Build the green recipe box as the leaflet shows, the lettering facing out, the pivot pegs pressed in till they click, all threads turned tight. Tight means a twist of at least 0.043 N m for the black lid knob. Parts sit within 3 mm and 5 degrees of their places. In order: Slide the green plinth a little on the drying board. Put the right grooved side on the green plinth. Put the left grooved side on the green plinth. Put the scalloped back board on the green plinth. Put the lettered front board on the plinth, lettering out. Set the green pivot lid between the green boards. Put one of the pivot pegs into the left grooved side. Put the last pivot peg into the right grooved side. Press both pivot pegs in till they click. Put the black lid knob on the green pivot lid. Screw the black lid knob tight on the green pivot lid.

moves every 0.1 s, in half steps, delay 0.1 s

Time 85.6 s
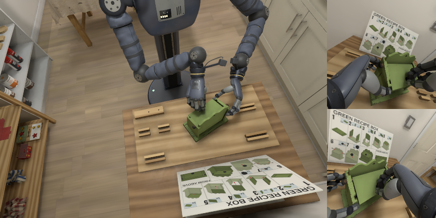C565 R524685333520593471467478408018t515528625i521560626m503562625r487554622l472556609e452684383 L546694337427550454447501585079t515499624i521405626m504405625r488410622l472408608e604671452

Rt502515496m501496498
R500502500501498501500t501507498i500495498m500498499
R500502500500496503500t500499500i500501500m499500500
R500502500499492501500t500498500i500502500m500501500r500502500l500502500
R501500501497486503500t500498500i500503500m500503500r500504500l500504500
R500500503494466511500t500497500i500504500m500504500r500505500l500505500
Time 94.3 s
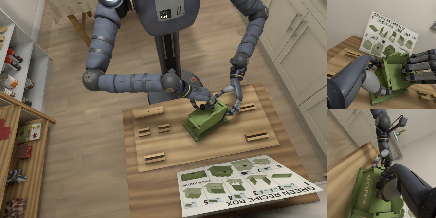C565 R524685334518594471595492531035t515521625i521572626m504571625r487572621l472574609e414642349 L546694337427550454447502585079t515499625i521405626m504405625r488410622l472408608e604671452

R500498500485412527500
R501498501483408528500
R501498501483404528500
R500498500482402530500
R501500499482402530500
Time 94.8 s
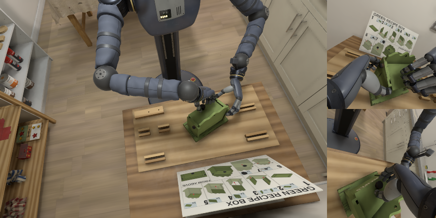C565 R524685334518594471537521591035t515521625i521572626m504571625r487572621l472574609e431633343 L546694337427550454447502585079t515499625i521405626m504405625r488410622l472408608e604671452

R501500499482402530500
R500500500481404528500e586460503
R500498500479404530500 Lt500485501
R499498499481408528500
R501500499483418526500
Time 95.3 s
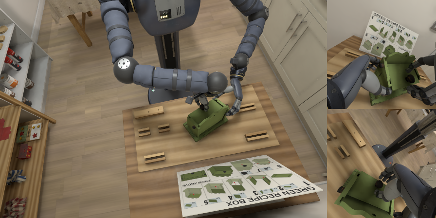C565 R524685334518594472446534577035t515521625i521572626m504571625r487572621l472574609e454624343 L546694337427550454447502585079t515499625i521405626m504405625r488410622l472408608e604671452

R501500499487438519500
R500500500493470510500
R499500499497492503500
R499500499
hold
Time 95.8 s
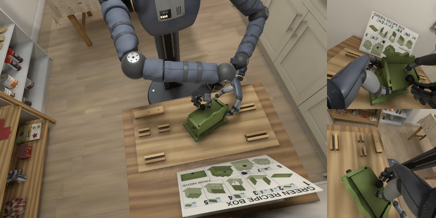C565 R524685334518594471419531549035t515521625i521572626m504571625r487572621l472574609e462620345 L546694337427550454447502585079t515499625i521405626m504405625r488410622l472408608e604671452

R499500501500500500500t500506500i500494500m500496500r500495500l500495500
R497500500501498501500
R496500496t500506500i500494500m500496501r500495500l500495500
R497500497t500505500i500494500m500496500r500495500l501495500
R499500499501510496500t500505500i500494500m500495500r500495500l501494500
R501500501507538487500t499500500i500499500m500494500r500495500l500495500e483504495
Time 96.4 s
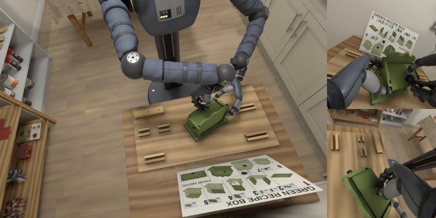C565 R523685333518594472418530549023t515528625i521565626m504566626r487566622l472568609e462620345 L546694337427550454447502585079t515499625i521405626m504405625r488410622l472408608e604671452

R500500503513566481500t500502499i500497499m500499500r500494500l500494500
R500500500517584474500t501507498i499495498
R500502500518594470500
R499500501518598470500t501506499e422532491
R500500503519598472500i500495499m500499499
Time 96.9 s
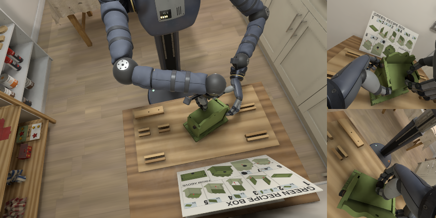C565 R523685333518594472468533589020t515529624i521564626m504565626r487558622l473560609e451626343 L546694337427550454447501585079t515499625i521405626m504405625r488410622l472408608e604671452

R501500501518598470500
R501500501518598470500e407534507
R501500501518596470500t500506499
R501500501518596470500
R501500501518596470500t500507499
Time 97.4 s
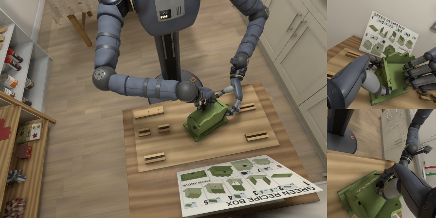C565 R523685334517594471559513579020t515529625i521564626m504564625r487558622l473560609e427635343 L546694337427550454447501585079t515499625i521405626m504405625r488410622l472408608e604671452

R501500501519592472500t500507498e438552532
R501500501518588473500e457570539
R501500501517588474500
R501500501515590473500
R501500499517592472500
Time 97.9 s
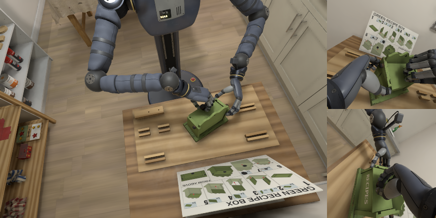C565 R524685334517595472598484507020t514529624i521563626m504564625r487558622l473560609e413649352 L546693337427550454447501585079t515499625i521405626m504405625r488410622l472408608e604671452

R501500499517596472500
R501500499518598473500
R503500497519600472500
R503500497518600473500t502507499m500498500
R501502499518600473500
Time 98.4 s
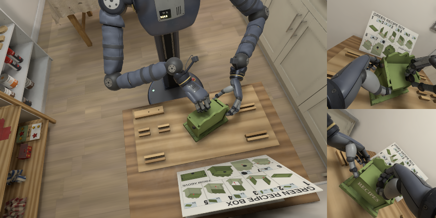C565 R524685334519594473567467433020t514529624i521563626m504565625r487558622l473560609e423674368 L546693337427550454447502585079t515499625i521405626m504405625r488410622l472408608e604671452

R501502501518600473500e614540555
R501502501518590476500
R501500501515576481500e589504529
R500502503510548490500
R501500501503520497500 Lt499486500
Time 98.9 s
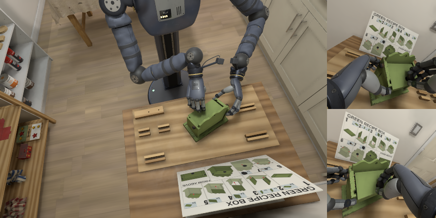C565 R524685333519594472476477406020t515529625i521563626m504564625r487558622l473560609e449683381 L546693337427550454447501585079t515499625i521405626m504405625r488410622l472408608e604671452

Re506496494
hold
hold
hold
hold
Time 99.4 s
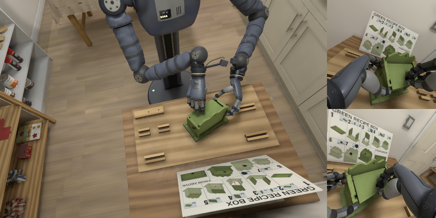C565 R524685333518594471467478408020t515529625i521563626m504564625r487558622l473560609e452683381 L546693337427550454447501585079t514499624i521405626m504405625r488410622l472408608e604671452

R500500500500498500500t501504499i500497499m500499499
R500500500500496500500t500501500i500499500m500499500
R499500501500494503500t500499500i500501500m500501500r500501500l500501500
R499500501499488504500t500498500i500503500m500503500r500503500l500503500
R500500500493466510500t500496500i500504500m500504500r500505500l500505500
R500500500489442517500t500494500i500506500m500506500r500509500l500509500
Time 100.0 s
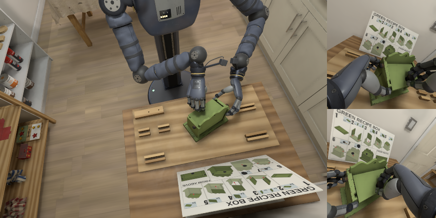C565 R524685334518594472473477406023t515527625i522565626m504565625r487559621l473561609e451683381 L546693337427550454447501585079t514499624i521405626m504405625r488410622l472408608e604671452

R497500500486422523500t500494500i500506500m500505500r500511500l500512500e408480457
R499500501483408526500t500497500r500509500
R499500501482404527500 Lt501485501
R500500503482402527500e402434440
R500498500483402528500
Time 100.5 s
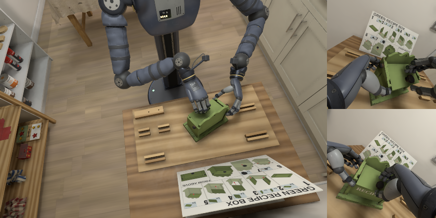C565 R524685334517594472547467418036t515521625i522572626m503572625r487572622l473574609e428676370 L546693337427550454447501585079t514499625i521405626m504405625r488410622l472408608e604671452

R499498499483402528500
R499500501483404526500i499499500
R497500500483406526500
R499498499485412524500
R500496497486418523500
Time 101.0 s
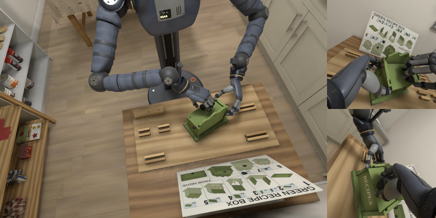C565 R524686334517594471598480493036t515521625i521572626m503572625r487572622l473574609e412652353 L546693337427550454447502585079t515499625i521405626m504405625r488410622l472408608e604671452

R500498497485418524500
R501498499485416524500
R501498499486414526500
R500498500485408527500
R500498500482404527500e585466482
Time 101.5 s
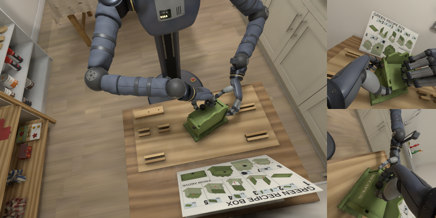C565 R523685334518594472575506566036t515521625i521572626m503572625r487572622l473574609e422636345 L546693337427550454447502585079t515499625i521405626m504405625r488410622l472408608e604671452

R500500500481402528500
R500500500482402530500
R500500500482404530500
R501500499479404530500e585456505
R501500499479402530500e585450508
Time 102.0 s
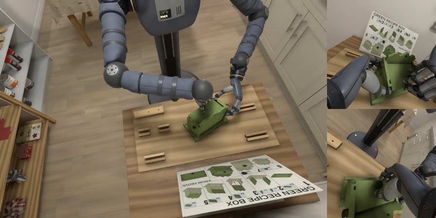C565 R523685334518594473501528596036t515521625i521571626m503572625r487572622l473574609e445628342 L546694337427550454447502585079t515499625i521405626m504405625r488410622l472408608e604671452

R501498499481406528500
R500498500485418524500
R500500500487438519500
R500500500493466510500
R499500501
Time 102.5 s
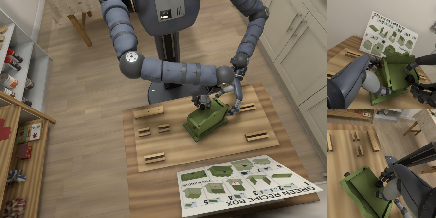C565 R524685333518594472421531553036t515521625i521571626m503572625r487572622l473574609e461619345 L546694337427550454447502585079t515499625i521405626m504405625r488410622l472408608e604671452

hold
hold
R499500499499498501500t500508500i500493500m501495500r500495500l500496500
R497500497
Rt500507499i500492499m500495500r500495500l500495500
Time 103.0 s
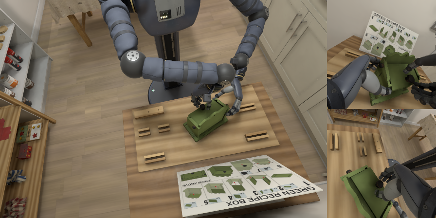C565 R523685333518594472418530549032t515523625i521570626m504571625r487571622l473574609e462619345 L546694337427550454447502585079t515499625i521405626m504405625r488410622l472408608e604671452

R499500499501506499500t500506499i500492499m500495500r500495500l500495500e500494500
R500500500507530490500t500501500i500498500m500495500r500495500l500495500
R499500501511558483500m500495500r500495500l500495500
R499502501515580476500t501503499i500496499m500499499r500493500l500492500
R500500500517592472500t501508498i500494498e438526487
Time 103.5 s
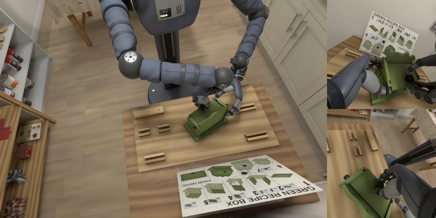C565 R523685333518594472433533566021t514527625i521564626m504563626r487563622l472565609e459620344 L546694337427550454447502585079t515499625i521405626m504405625r488410622l472408608e604670452

R500500500518596470500t501507498
R501500501519598472500i500495499
R500500503519598472500m500498500e409532498
R500500503518598470500t501506499
R501500501518598470500
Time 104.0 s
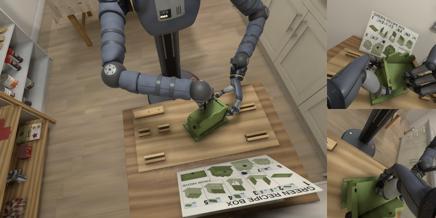C565 R523685333517594472519525595020t515529624i522563626m504564625r487557622l472559609e439628342 L546694337427550454447501585079t515499625i521405626m504405625r488410622l472408608e604671452

R501500501518596470500e411522514
R501498501518594470500
R501500501517590472500e434534522
R503500503518588473500e452580537
R503498503518588473500e468612553 Lt499486500i500509501
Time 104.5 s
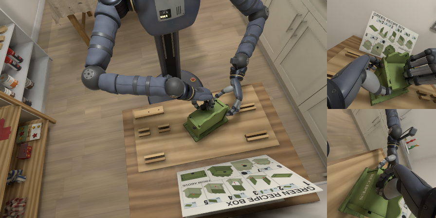C565 R524685334517594471589497545020t515528625i522563626m504563625r487557622l472559609e417635346 L546694337427550454447502585079t515499625i521405626m504405625r488410622l472408608e604671452

R500500500518592473500
R501500499517594472500
R503500500517596472500
R503500500518598473500
R503500497518600473500
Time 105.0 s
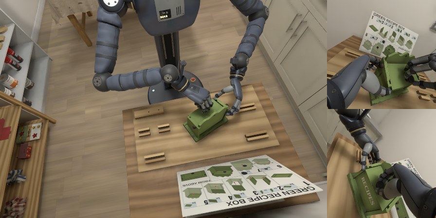C565 R524685334519594473588471461020t514528625i522563626m504563625r487557622l472559609e415663360 L546693337427550454447501585079t514499624i521405626m504405625r488410622l472408608e604671452

R501500499518600473500
R500500500519600472500e601556554
R500502500519600472500e607536546 Lt501485501m501506500
R501502499518594476500
R501502501517582480500
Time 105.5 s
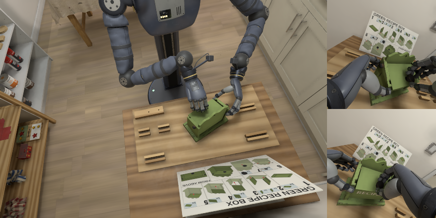C565 R524685333520594472512470405020t514528625i522563626m504563626r487557622l472559609e438681376 L546693337427550454447501585079t514499624i521405626m504405625r488410622l472408608e604671452

R503502503511558486500
R501502504506528494500
hold
hold
hold
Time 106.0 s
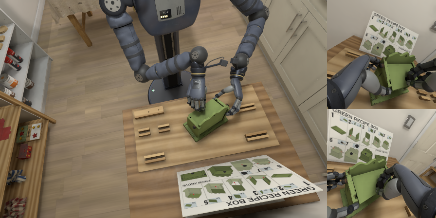C565 R524685333519594472467479408020t514528625i522563626m504563626r487557622l472559609e453683383 L546694337427550454447501585079t515499625i521405626m505405625r488410622l472408608e604671452

hold
R501500501499498501500t501504499i499498499m500500499
R500500500499496501500t500499500i500499500m500499500
R500500500500494503500t500498500i500501500m500501500r500502500l500502500
R500500500499488504500t500497500i500503500m500503500r500503500l500503500e484496487
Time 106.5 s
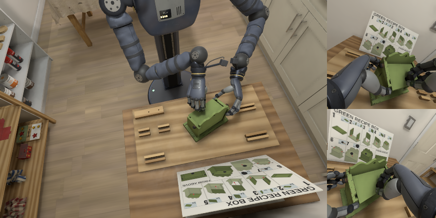C565 R524685334518594471469478408021t514528625i521564626m504564625r487557622l472559609e452683383 L546694337427550454447501585079t515499625i521405626m505405625r488410622l472408608e604671452

R500500500493466510500t500496500i500504500m500505500r500505500l500505500
R500500500489442517500t500493500i500509500m500508500r500510500l499511500
R497500500486422523500t501496500i500507500m500505500r500511500l500512500
R499500501483408526500i500504500r500509500e395466447 Lt502486501i499509501m500506500
R499500501482404527500i500500499
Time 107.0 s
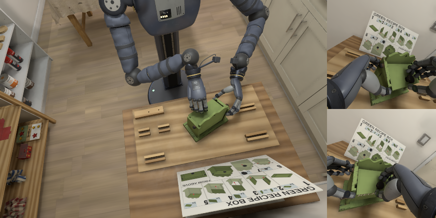C565 R524685333518594472511470405036t514521625i521572626m504572625r487568622l472570610e439681376 L546693337427550454447501585079t515499625i521405626m505405625r488410622l472408608e604671452

R499500501483402528500t500501500
R499498501483402528500
R499498501482402527500e430404434
R499500501482402527500
R499500499483404528500
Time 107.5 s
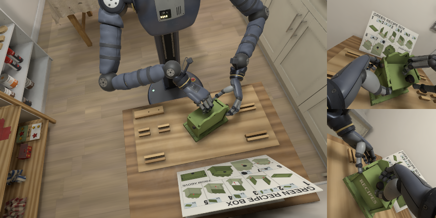C565 R524685334517594471587472459035t515522625i521572625m504572625r487572622l472574609e416663360 L546694337427550454447502585079t515499625i521405626m504405625r488410622l472408608e604671452

R497498497485408527500
R500496497485412524500
R500498497486414523500
R499498499486414526500
R500498500485410527500 Lt500486500m500506500
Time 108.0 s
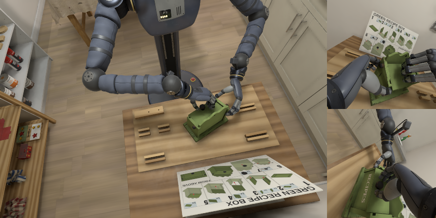C565 R524685334517594471591496542035t515522625i521572625m504572625r487572622l472574609e416639347 L546694337427550454447502585079t516499625i521405626m504405625r488410622l472408608e604671452

R501498501482404527500
R501500501482402527500
R500500500482402530500e592462489
R500500500482404530500
R501498499481404528500
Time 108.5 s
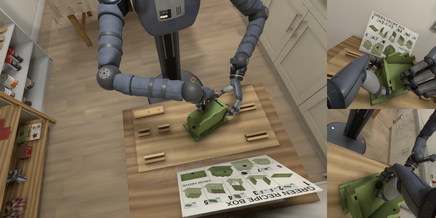C565 R524685334518594472523524594035t515522625i521572625m504572625r487572622l472574609e437631342 L546694337427550454447502585079t515499624i521405626m504405625r488410622l472408608e604671452

R501500499479402530500e586456506
R501500499479402530500
R500498500482410527500e565462511
R500500500485422524500
R499500499489446517500
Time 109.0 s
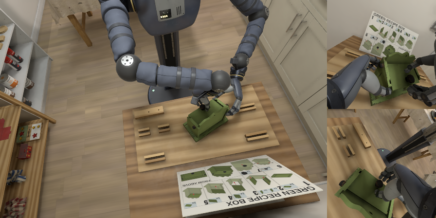C565 R524685334519594472436533569035t515522625i521572625m504572625r487572622l472574609e458620344 L546694337427550454447502585079t515499624i521405626m504405625r488410622l472408608e604671452

R500500500494474509500
hold
hold
hold
R497498500500500500500t500506500i500496500m500495500r500495500l500495500
R496498499500498500500
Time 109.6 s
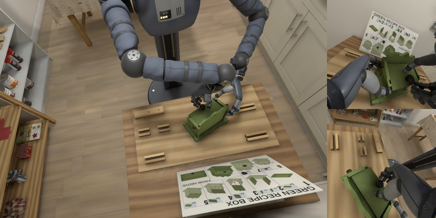C565 R524685333518594471418530549035t515522625i521572625m504572625r487572622l472574609e462618345 L546694337427550454447502585079t515499624i521405626m504405625r488410622l472408608e604671452

R496500499t500506500i500496500m500495500r500495500l500495500
R499500499500506497500t500505500i500496500m500495500r500495500l500495500
R499500499506530491500t500505500i500496500m500495500r500495500l500494500
R499500501511558483500t500500499i500496500m500497500r500495500l500494500
R499502501515580476500t500504499i499499500r500496500e452522489
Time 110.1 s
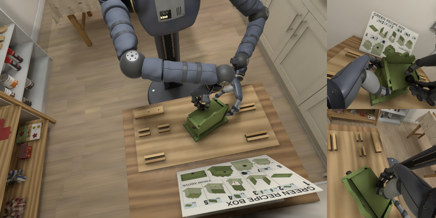C565 R523685333518594471424532556021t515529625i521566625m504565626r487564622l472565610e461619344 L546694337427550454447502585079t515499624i521405626m504405625r488410622l472408608e604671452

R499502501517592472500t501511497i499497499m500497498
R500500500518598470500t502517495i499495498m500496498
R500500503519598469500t502517495i500493498e415532492
R500500503519598469500i500492498m501495498
R500500503519596472500
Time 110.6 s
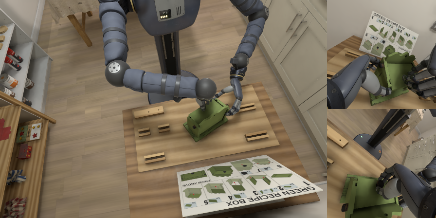C565 R523685333518594471501530596019t515531624i521566625m503564626r487560622l472562609e443627342 L546694337427550454447502585079t515499624i521405626m504405625r488410622l472408608e604671452

R501500501518586473500t502510498i499495499m500496499
R503500503514570477500e435516509
R501498501508540486500
R501500501503514494500t505512496i499494498
hold
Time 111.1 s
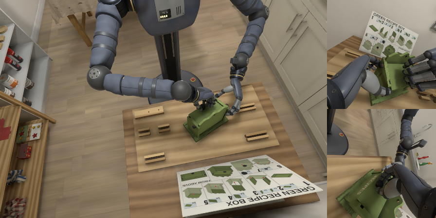C565 R523685334518594472566509574019t513531624i521566626m504563625r487560622l472562609e425632343 L546693337427550454448502585079t514500624i521405626m504405625r488410622l472408608e604671452

Rt505514496i499492498
Rt505515496i499491498
R499500501500502500500
R501500501504518496500m501497499
R501500501507536490500
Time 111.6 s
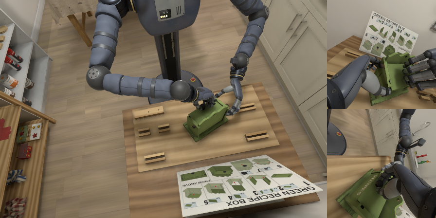C565 R524685334518594471569509572018t513531624i521566625m504563625r487560622l472562609e424633343 L546693337427550454448502585079t514500624i521405626m504405625r488410622l472408608e604671452

R500500500507542487500
R499500501507540487500t507515495m500498499
R500500503506526491500
hold
Rt509514496i500490497 Lt503484501i500507501
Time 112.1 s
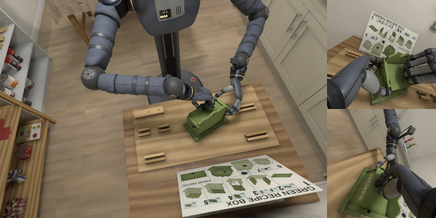C565 R524685333518594472587498549016t512532624i521566626m504561624r487560622l472562609e418635345 L546693337427550454448502585079t514500624i521406626m504405625r488410622l472408608e604671452

L501500499503498500500
hold
L499500499
Rt507511498i499493498 Lt503488501i499505500m499504500
R500502503500502500500t502504499i500498499 L500500500500500500500t501496500i500502500m500501500
Rt500499500i500501500m500501500r500501500l500501500 Lt500501500i500499500m500499500r500499500l500499500
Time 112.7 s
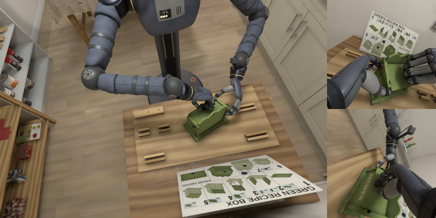C565 R524685333518594471587498548016t513532624i522566625m504560624r487560622l472562609e417635345 L546693337427551454447501585080t514500624i521406626m504406625r488410622l472408608e604671452

Rt500498500i500502500m500503500r500503500l500503500 Lt500502500i500498500m500498500r500497500l500498500
R499498501t501497500i500503500m500504500r500504500l500504500 L503500500t500503500i500497500m500497500r500496500l500497499
R497488503t501497500i500505500m500505500r500505500l500505500 L507496504t500504500i500496500m500496500r500495500l500496498
R494476506t502487500i500511500m500513501r500514500l500515500 L514488508t501511498i500488497m500489499r500487499l499486493
R493462510t502481500i500517500m500519501r500521500l500518500 L524480515t501511497m500489498r500487498l500489494
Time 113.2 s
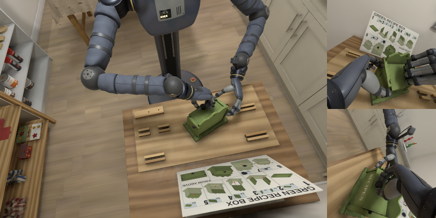C565 R524685334518594471588498548023t512528624i522569625m504564624r487564622l472565610e417634345 L547693337427551454447501585086t513504624i521402626m504403625r488407622l472406608e604670453

R492448514500498500500t502485500i499511500m500516501l500514500e491468494 L534472522r500489498
R489434517l501507499 L540460528t501503499r500494499l500496497
R487424519l501504499 L547452529m500499500
R487422519 L550450532
R489428517l500502500 L547450529
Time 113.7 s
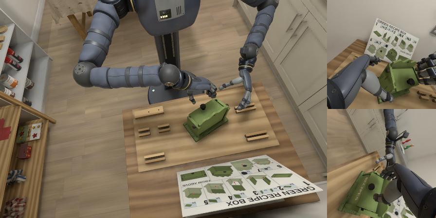C565 R521669338518594471588498548059t514510624i521584625m504584626r487585622l473585609e414626344 L557684343427551454447501585096t515515621i522392623m504391623r488390620l472393600e613658459

R492448511 L534462522
R496468507 L519478513
R497484503 L507490504
hold
R500500500
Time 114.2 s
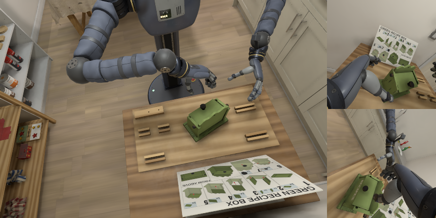C565 R519657341518594471587498548060t514509624i521584625m504584626r487585622l473587609e412621344 L565676348427551454447501585096t515515621i522392623m504391624r488390620l472393600e620645464

hold
hold
hold
hold
hold
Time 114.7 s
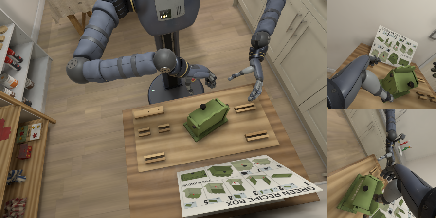C565 R519657341518594472588498548060t514509624i521584625m504584626r487585622l473587609e412621344 L565676348427551454447501585096t515515621i522392623m504391624r488390620l472393600e620645464

hold
hold
hold
hold
hold
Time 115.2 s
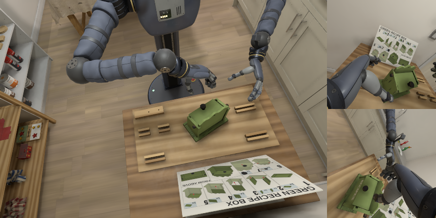C565 R519657341518594472588498548060t514509624i521584625m504584626r487585622l473587609e412621344 L565676348427551454447501585096t515515621i522392623m504391624r488390620l472393600e620645464

done
